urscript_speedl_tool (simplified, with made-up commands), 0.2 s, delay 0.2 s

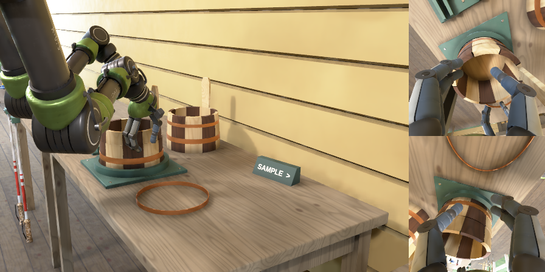R -173 350 1171, -2 98 18, -63 13 -76, 50, tips 0 -35 146, 12 33 147, -12 32 147. L -274 295 1374, 2 100 -3, 100 -2 4, 49, tips 0 34 146, 12 -32 147, -12 -32 147. Base. Camera 481, 0 27 96, 100 0 0

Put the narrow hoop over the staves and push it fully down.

right: speedl(in_tool([0.194, 0.121, 0.003, -0.16, 0.13, 0.57]), a=5)
right: rq_move(154)
right: set_thumb([0.000, 0.000, 0.000])
right: set_index([0.000, 0.000, 0.000])
right: set_middle([0.000, 0.000, 0.000])
left: speedl(in_tool([-0.145, 0.242, -0.012, 0.21, 0.22, 0.40]), a=5)
left: rq_move(155)
left: set_thumb([0.000, 0.000, 0.000])
left: set_index([0.000, 0.000, 0.000])
left: set_middle([0.000, 0.000, 0.000])
set_base([0.000, 0.000, 0.00])
